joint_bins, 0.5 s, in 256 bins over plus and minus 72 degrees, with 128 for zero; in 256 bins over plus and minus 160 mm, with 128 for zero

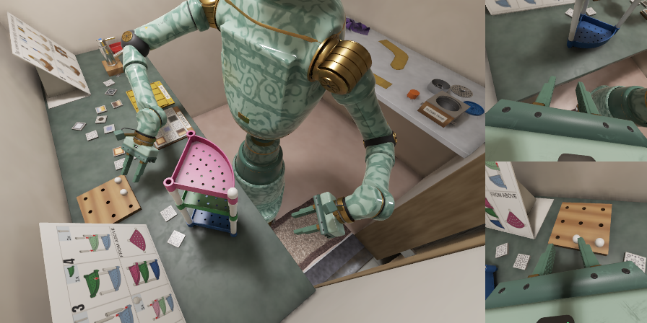R joints 74 34 -101 98 31 -59 -80, 580 -111 101, 75 20 -63, 25 -97 -1, 44. L joints -28 31 40 122 -126 92 -84, 310 392 118, 53 -49 -69, -71 -70 -5, 40. Torso joints 405. Base. Camera 587 415 754, -41 -38 -83, -71 70 3

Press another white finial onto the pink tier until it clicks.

124 129 128 123 122 131 131 102 128 128 128 128 128 128 128 93 128 128 128 128
